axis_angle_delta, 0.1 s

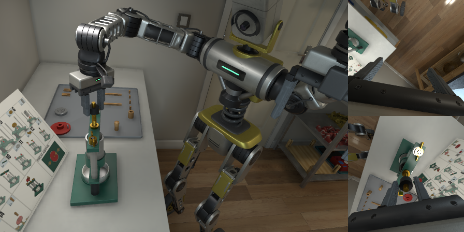R 542 -154 318, 0 -1 -100, 99 16 0, 38. L 415 342 535, 0 0 -100, 0 100 0, 110. Base. Camera 813 385 739, -62 -53 -57, -72 67 17

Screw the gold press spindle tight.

right rotation: 0.00 0.02 1.00 28.0
left position: 0.0 0.0 0.0
base: 0.0 0.0 0.0
